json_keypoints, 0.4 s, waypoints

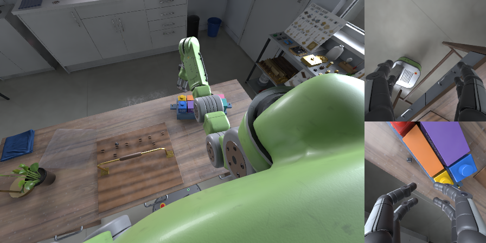R 607 -358 154, 5 2 -100, -44 90 0, 33, tips 18 -24 146, 18 24 146, -18 25 146, -18 -24 146. L 64 595 126, 0 0 -100, 89 45 0, 126, tips 18 74 147, 18 -74 147, -18 -74 147, -18 74 147. Base. Head -30 60. Camera 92 -37 782, 43 -25 -87, -50 -87 0
{"right": {"points": [600.8, -360.1, 273.4, 618.3, -381.3, 153.6, 595.0, -333.8, 153.5], "thumb": [18.4, -24.5, 146.5], "index": [18.4, 24.4, 146.4], "middle": [-18.4, 24.8, 146.4], "ring": [-18.4, -24.3, 146.2]}, "left": {"points": [64.2, 594.4, 245.9, 129.4, 627.6, 126.0, -1.1, 561.9, 125.8], "thumb": [18.4, 74.0, 146.6], "index": [18.4, -74.1, 146.5], "middle": [-18.4, -74.1, 146.5], "ring": [-18.4, 74.1, 146.5]}, "base": [0.0, 0.0, 0.000], "head": [-0.523, 1.047]}

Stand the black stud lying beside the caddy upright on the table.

{"right": {"points": [607.3, -365.9, 268.9, 626.5, -382.5, 149.2, 598.1, -343.8, 148.9], "thumb": [18.4, -22.0, 146.0], "index": [18.4, 21.6, 145.9], "middle": [-18.4, 21.8, 146.0], "ring": [-18.4, -21.4, 145.7]}, "left": {"points": [63.4, 597.8, 243.9, 128.6, 630.8, 123.9, -1.8, 565.1, 123.9]}, "base": [-0.2, 0.7, 0.001]}
